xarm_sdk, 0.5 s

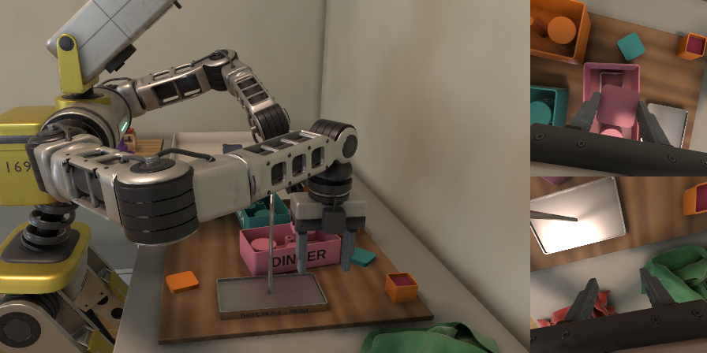R 460 -315 924, 0 0 -100, 100 0 0, 63. L 483 -74 913, 36 0 -93, -1 -100 0, 54. Base. Camera 260 -951 1310, 15 93 -34, 99 -15 2
right.set_servo_cartesian([459.8, -315.0, 923.6, -179.9, -0.1, 90.0])
right.set_gripper_position(490)
left.set_servo_cartesian([483.2, -73.8, 913.4, -179.9, -21.0, -0.5])
left.set_gripper_position(421)
base.move(0.0, 0.0, 0.0)

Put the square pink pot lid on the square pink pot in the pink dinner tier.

right.set_servo_cartesian([459.7, -315.0, 923.5, -179.9, -0.1, 90.0])
left.set_servo_cartesian([513.5, -59.2, 913.3, -180.0, -21.4, 10.7])
left.set_gripper_position(344)
base.move(0.1, 0.0, 0.0)
